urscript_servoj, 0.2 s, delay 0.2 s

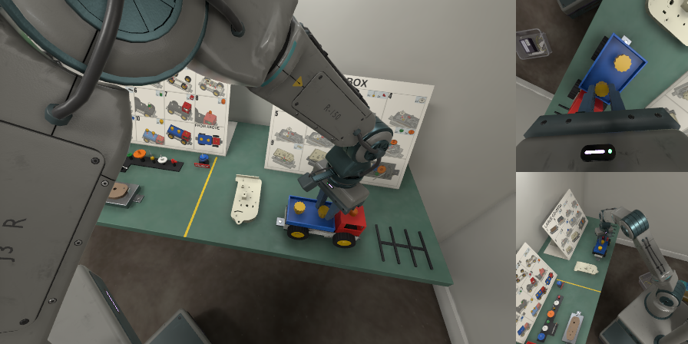R joints -16 42 -32 95 27 51 -10, 603 -63 94, 0 0 -100, 30 95 0, 24. Torso joints 500. Camera 266 -128 550, 51 42 -75, 67 -74 5
servoj([-0.2706, 0.7329, -0.5554, 1.6568, 0.4752, 0.8857, -0.1701])
rq_move(198)
set_torso([0.500])

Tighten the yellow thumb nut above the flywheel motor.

servoj([-0.4062, 0.8018, -0.7650, 1.6597, 0.6547, 0.9499, 0.6129])
rq_move(255)
